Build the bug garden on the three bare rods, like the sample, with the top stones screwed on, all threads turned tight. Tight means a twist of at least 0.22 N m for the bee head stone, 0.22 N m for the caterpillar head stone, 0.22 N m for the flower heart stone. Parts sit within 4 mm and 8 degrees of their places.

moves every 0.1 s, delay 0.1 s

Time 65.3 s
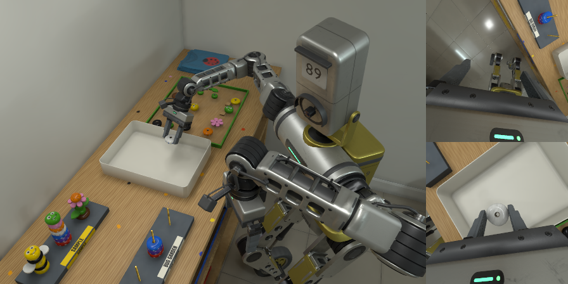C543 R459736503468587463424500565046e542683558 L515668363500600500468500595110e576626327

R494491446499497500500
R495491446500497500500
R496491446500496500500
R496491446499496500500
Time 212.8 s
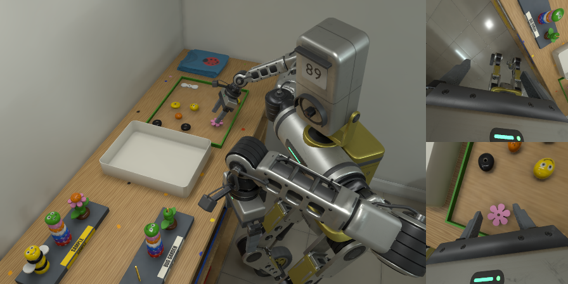C543 R504753562450586492484500599067e592671549 L515668363500600500468500595110e576626327

R500513500e490495505
R501514500
R500511500
R500507500
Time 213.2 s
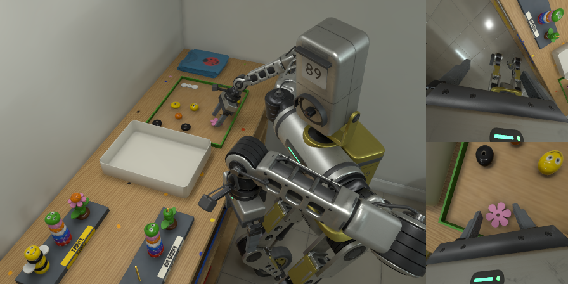C543 R504759561451586491483500599067e589670550 L515668363500600500468500595110e576626327

hold
R500501500
R500500500500500500492
hold
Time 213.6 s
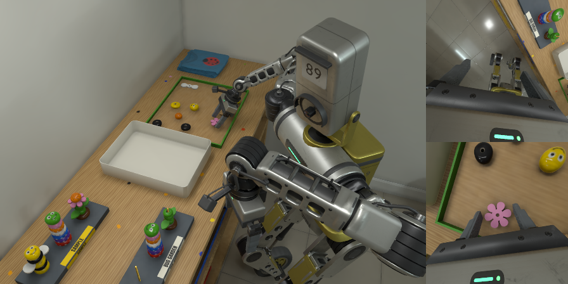C543 R504760561450586491483500599067e589671551 L515668363500600500468500595110e576626327

R500500500500500500492
hold
hold
hold
R500493500500500500492
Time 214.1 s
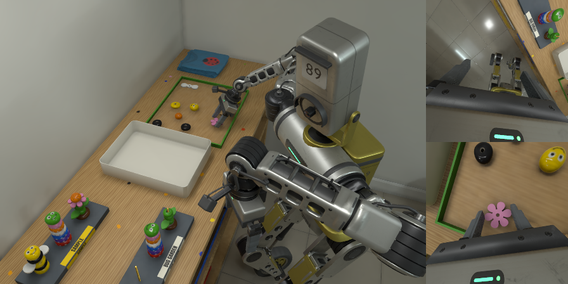C543 R504760561450586491483500599057e589671551 L515668363500600500468500595110e576626327

R498485498
R487479491500498499500
R474476483500497500500
R464479475500496500500e475489509
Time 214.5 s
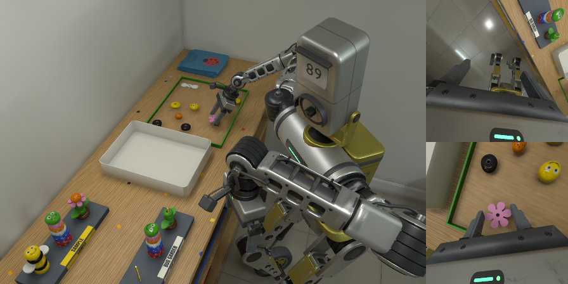C543 R500753559451587491481500598057e588667551 L515668363500600500468500595110e576626327

R460483471500495500500e469493510
R458485470500495500500e465498511
R457486470500495500500
R459486467500495501500
